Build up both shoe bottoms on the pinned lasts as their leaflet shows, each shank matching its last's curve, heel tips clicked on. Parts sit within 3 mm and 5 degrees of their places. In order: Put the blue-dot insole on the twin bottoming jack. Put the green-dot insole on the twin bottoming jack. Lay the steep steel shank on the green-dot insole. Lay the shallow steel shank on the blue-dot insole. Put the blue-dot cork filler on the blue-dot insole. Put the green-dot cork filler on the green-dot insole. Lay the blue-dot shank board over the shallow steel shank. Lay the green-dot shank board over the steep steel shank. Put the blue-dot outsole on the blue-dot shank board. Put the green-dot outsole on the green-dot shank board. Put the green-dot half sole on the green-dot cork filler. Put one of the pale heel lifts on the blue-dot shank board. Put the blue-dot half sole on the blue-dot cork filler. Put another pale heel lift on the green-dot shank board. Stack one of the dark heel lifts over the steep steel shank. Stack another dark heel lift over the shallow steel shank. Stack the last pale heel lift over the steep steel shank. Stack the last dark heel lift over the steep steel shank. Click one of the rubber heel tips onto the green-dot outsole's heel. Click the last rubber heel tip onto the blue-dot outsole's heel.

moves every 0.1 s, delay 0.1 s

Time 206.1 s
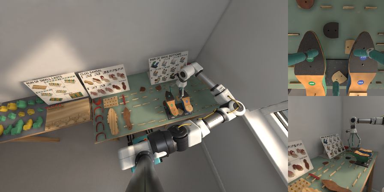C566 R575726356503600493597495475088t500449699i544525699m456525699e630655293

hold
R501495503501501499500t500498501i502501500m498501500
R503492508502504496500t500493501i507504500m493504500
R506497518506513488500t500488500i511507500m489507500
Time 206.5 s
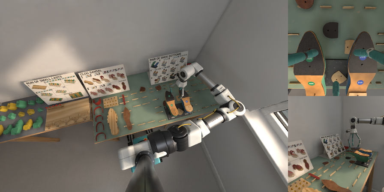C566 R576725357504600493596495474092t500447700i545526700m455526699e630655293

R509506525511523480500t500485500i513508500m486508500
R510513531516530474500t500484500i514508500m486508500
R509515531521533472500t500484500i514508500m486508500
R508515527525533472500
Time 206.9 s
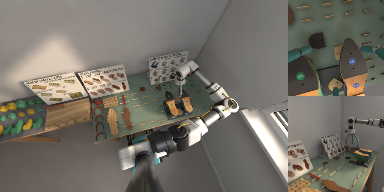C566 R581727367526597502582479448133t500427700i563536700m437536700e623664303

R506517524527531473500
R508526524523524479500
R509536525517516485500e482520516
R509542520e489512509
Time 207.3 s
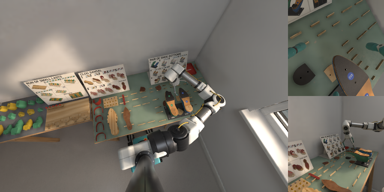C566 R586734377555582513552479417147t500420700i569540700m431540700e615673312

R506540511e493508505
R502527504502500499500
hold
R499502499
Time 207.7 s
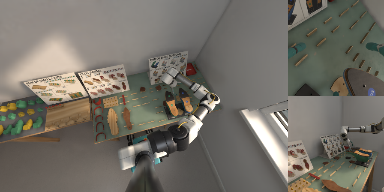C566 R589747381560579515547481414147t500420700i569540700m431540700e613675314

hold
hold
hold
hold
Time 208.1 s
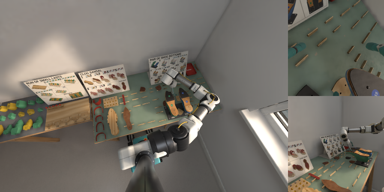C566 R589747381560579516547481414147t500420700i569540700m431540700e613675314

R498498498
hold
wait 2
R505501488
R512504478
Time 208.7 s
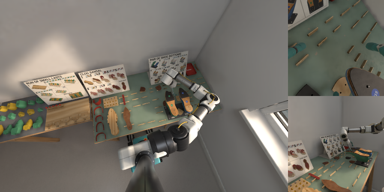C566 R589747380560579516547481414147t500420700i569540700m431540700e614675313

R518506469
R520507467
R519507468
R517508471499500501500
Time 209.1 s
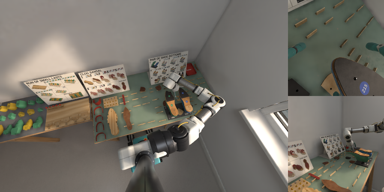C566 R595750370560578516547481414147t500420700i569540700m431540700e621671306

R511511479
R506514489
R501512502
R499506512
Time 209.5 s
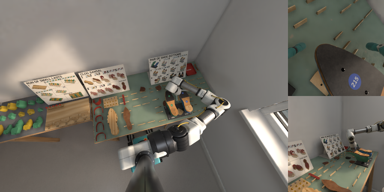C566 R598755365559579515548481414147t500420700i569540700m431540700e623670302

R498501519
R499499523
R500499524
R499499525
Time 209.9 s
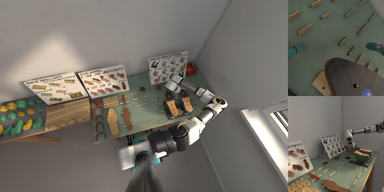C566 R598756373559579515547481414147t500420700i569540700m431540700e620673306

R499498525
R499498524
R500498524
R500498524
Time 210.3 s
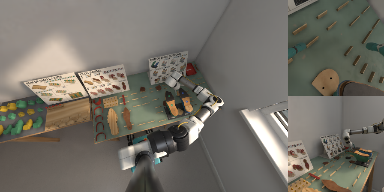C566 R598756382559579515548481414147t500420700i569540700m431540700e616675310

R500498524
R500497522
R499491514
R497485506
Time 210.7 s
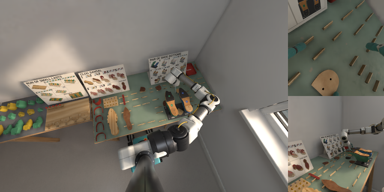C566 R598755390559579515547481414147t500420700i569540700m431540700e613677313

R493477505
R488474509
R485474513
R486478513
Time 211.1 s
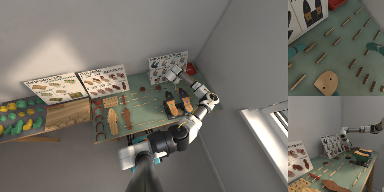C566 R595747393559579515548481414147t500420700i569540700m431540700e611675316

R490485508
R495492503
hold
hold
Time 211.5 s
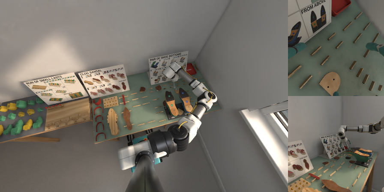C566 R593744395559579515548481414147t500420700i569540700m431540700e609675318

hold
R501488500500500502500
R504478502499500506500
R509470505496500517500
R513469506492500528500
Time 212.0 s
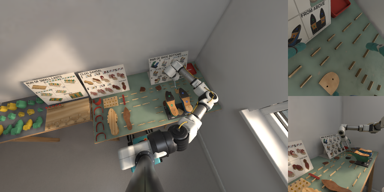C566 R594739396553584514549483415147t500420700i569540700m431540700e612672316

R516468508490500535500
R516469509491500537500
R514471510493500533500
R512475508495500526500
